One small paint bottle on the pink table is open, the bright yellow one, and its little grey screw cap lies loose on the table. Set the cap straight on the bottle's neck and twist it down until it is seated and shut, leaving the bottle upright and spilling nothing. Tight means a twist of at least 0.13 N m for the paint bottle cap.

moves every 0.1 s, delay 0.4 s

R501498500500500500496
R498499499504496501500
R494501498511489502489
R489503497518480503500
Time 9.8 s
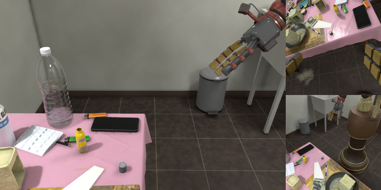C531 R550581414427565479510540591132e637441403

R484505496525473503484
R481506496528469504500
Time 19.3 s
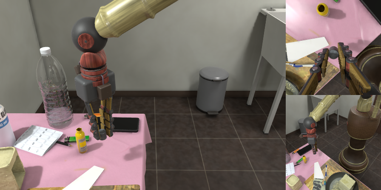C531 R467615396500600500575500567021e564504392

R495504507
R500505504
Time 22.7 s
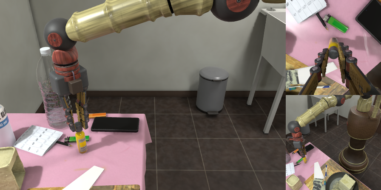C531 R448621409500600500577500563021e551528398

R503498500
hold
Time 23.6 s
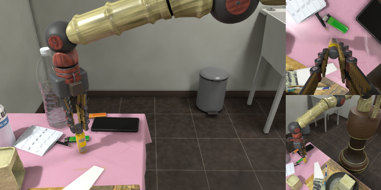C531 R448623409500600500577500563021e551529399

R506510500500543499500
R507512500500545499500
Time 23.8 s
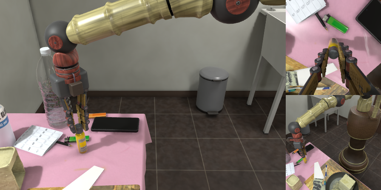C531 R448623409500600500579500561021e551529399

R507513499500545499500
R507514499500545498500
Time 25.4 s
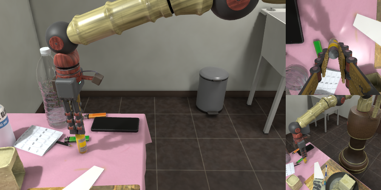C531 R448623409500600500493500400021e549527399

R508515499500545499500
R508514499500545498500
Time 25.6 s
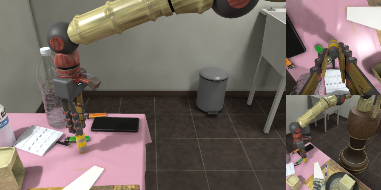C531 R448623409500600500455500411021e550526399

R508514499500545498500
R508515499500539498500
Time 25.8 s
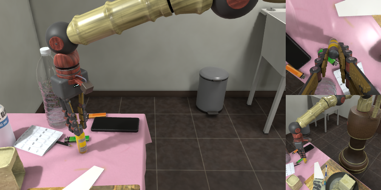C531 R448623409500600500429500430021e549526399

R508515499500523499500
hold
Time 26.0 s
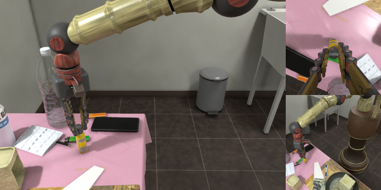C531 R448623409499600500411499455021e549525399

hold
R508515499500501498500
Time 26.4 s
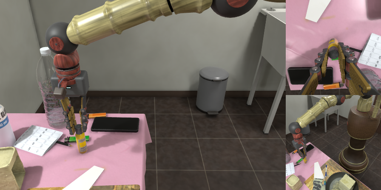C531 R448623409500600500400500504021e549525398

R510522499500517498500
R511524499500518498500
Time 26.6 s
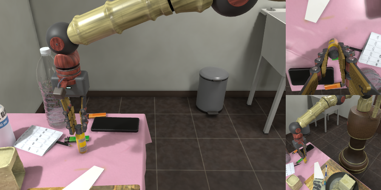C531 R448623409500600500400500505021e549525398

R511526499500519497500
R511527499500519497500
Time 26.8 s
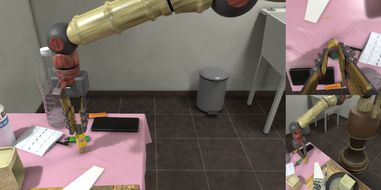C531 R448623409500600500400500508021e549525398

R512528499500519497500
R512528499500518497500
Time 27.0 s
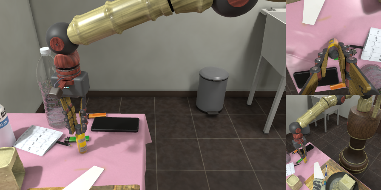C531 R448623409500600500402499520021e549526398

R512528499499518497500
R512529499499519497500
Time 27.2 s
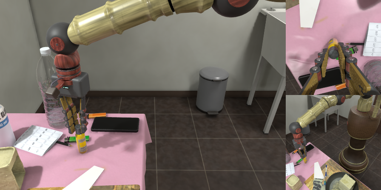C531 R448623409499600500405499532021e549526398

R512529499500519497500
R512529499500519497500
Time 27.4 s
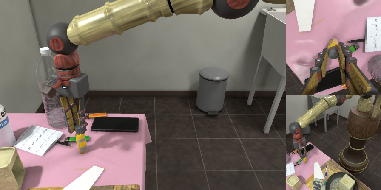C531 R448623409500600500411499545021e549526398

R512528499500519497500
R512528499500519497500
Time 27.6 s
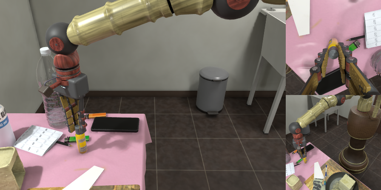C531 R448623409500600500417500555021e549527399

R512529499500516497500
R512528499500511497500
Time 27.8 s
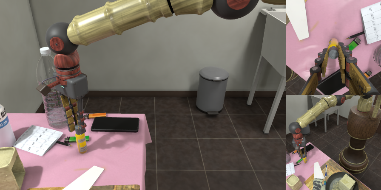C531 R448623409500600500425500566021e548527399

R512528499499508497500
R512528499499507497500
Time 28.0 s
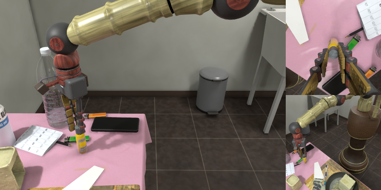C531 R448623409500600500434500575021e548527399

R512528498500507498500
R512528498500507498500
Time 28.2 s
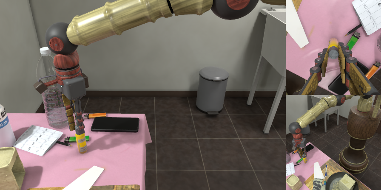C531 R448623409500600500443500582021e548527398

R512528498500507497500
R512528498499507497500
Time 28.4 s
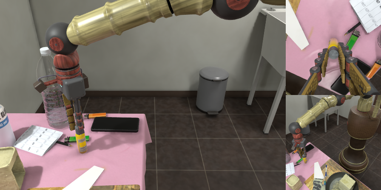C531 R448623409500600500447500585021e548527399

R512529498499507497500
R512529498499507497500
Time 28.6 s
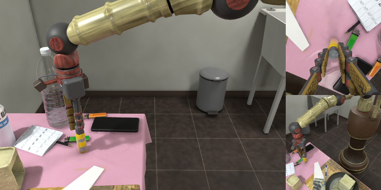C531 R448623409500600500451500587021e548527399

R512528498500507497500
R511528498500507498500
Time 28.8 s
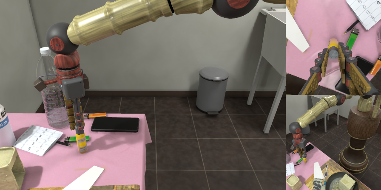C531 R448623409500600500454500589021e548527398

hold
R511528498499503497500
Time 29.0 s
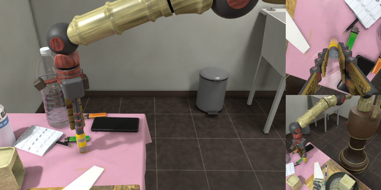C531 R448623409500600500458500591021e548527399

hold
hold
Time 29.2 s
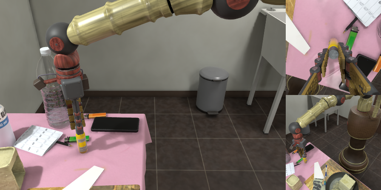C531 R448623409500600500462500593021e548527399

R510522498500501499500
R509515499500501501500
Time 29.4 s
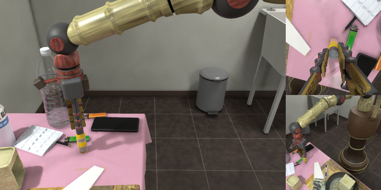C531 R448623409500600500465499594021e548526398

R508508499
R506502499500500500513
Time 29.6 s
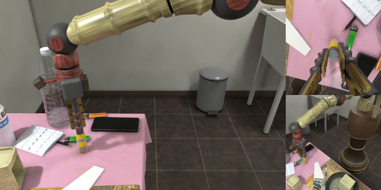C531 R448623409500600500466500594021e548527399

R506501499
hold
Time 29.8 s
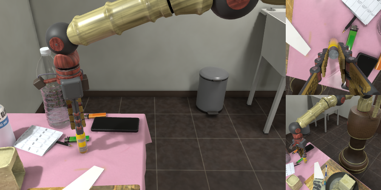C531 R448623409500600500466500594021e548526398

hold
hold
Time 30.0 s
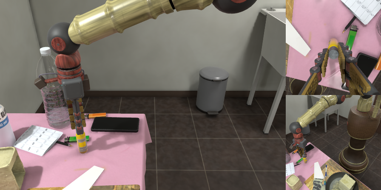C531 R449623409499600500467499594021e549523398

hold
R502496499500500500500
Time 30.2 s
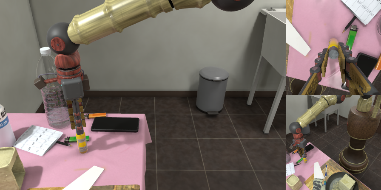C531 R449623409499600500466499594021e550521398

hold
R503496500500500500513
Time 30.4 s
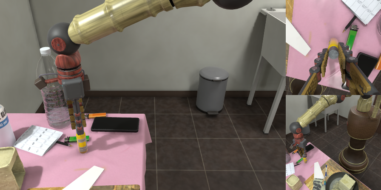C531 R449624409499600500466499594025e550521398

R503487500
R503475500500500501520
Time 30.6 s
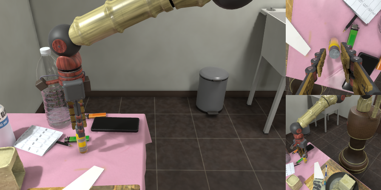C531 R449624409499600500467499594034e550520398

R504467499500500505500
R506466499501500509510
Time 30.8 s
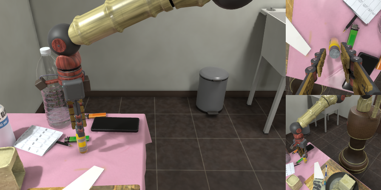C531 R449624408499600500467499594034e550521398

R508470499502500514500
R509476499502500518508
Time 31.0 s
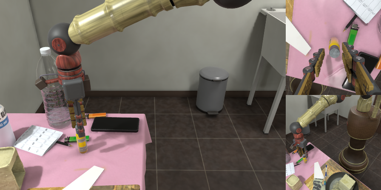C531 R449623409500600500467499594045e550519398

R510479499502500520500
R510478500502500522510
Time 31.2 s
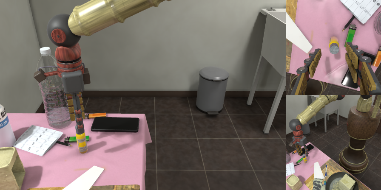C531 R449617408497600500467499594058e552512398

R511476499503500524500
R512476499503500524508
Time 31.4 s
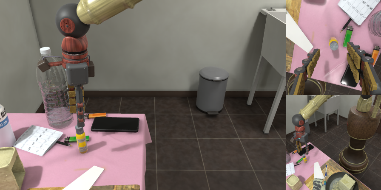C531 R451610408487599502467494594063e557501397

R510478498502500521500
R507482499501500516500
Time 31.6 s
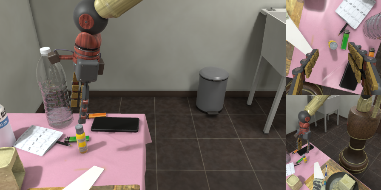C531 R452607408473596503468488594069e565490397

R504490500501500509500
hold
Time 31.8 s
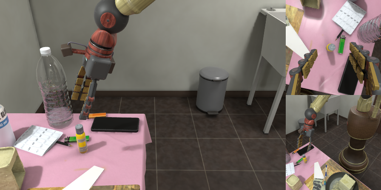C531 R454603408461592504470483594075e573482396

hold
hold
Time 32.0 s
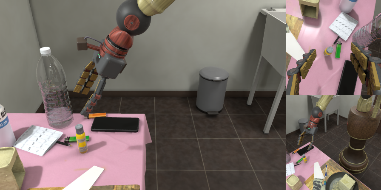C531 R457598408443582506474475593080e580477395

hold
hold
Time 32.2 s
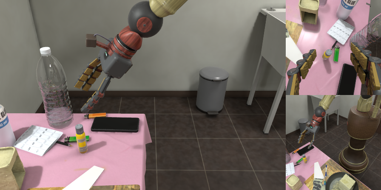C531 R457595408437578507476473593080e583476395

hold
hold
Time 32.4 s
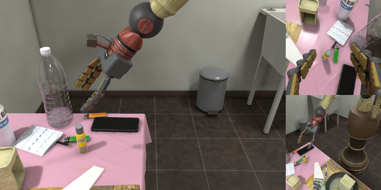C531 R457595408437577507476472593080e583476395

hold
hold
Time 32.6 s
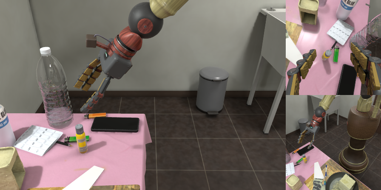C531 R457596408437577507476473593080e583476395

hold
hold
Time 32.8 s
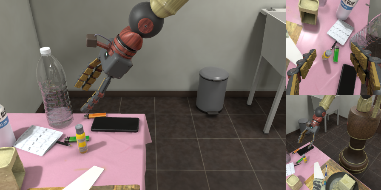C531 R457595408437577507476473593080e583476395

hold
hold
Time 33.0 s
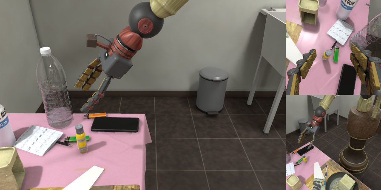C531 R457596408437578507476473593080e583476395

hold
hold
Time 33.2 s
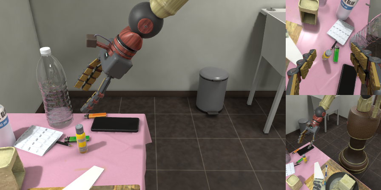C531 R457596408437578507476473593080e583476395

hold
hold
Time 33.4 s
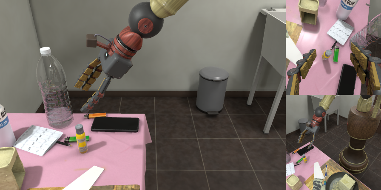C531 R457596408437577507476473593080e583476395

done
